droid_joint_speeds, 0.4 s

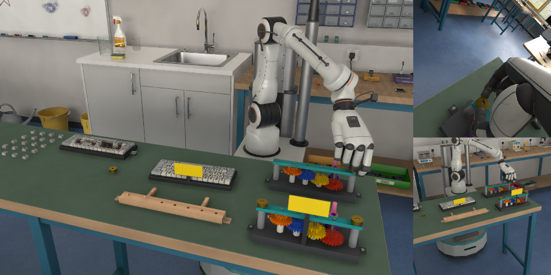R joints -43 -3 113 -31 42 22, 480 359 942, 0 0 -100, 92 38 0, 11, tips 24 44 154, 25 87 156, 9 64 89, -14 61 79, -31 59 72. Torso joints 361. Base. Camera 1560 249 1513, -86 -30 -41, -32 95 0

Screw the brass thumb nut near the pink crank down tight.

[-0.33, 0.22, -0.23, -0.98, 0.94, 1.47, 1.00, 0.000, 0.000, 0.000, 0.000, 0.000, 0.000, 0.000, 0.000, 0.000, 0.000, 0.000, 0.000, 0.000, 0.000, 0.000, 0.000, 0.000, 0.000, 0.000]
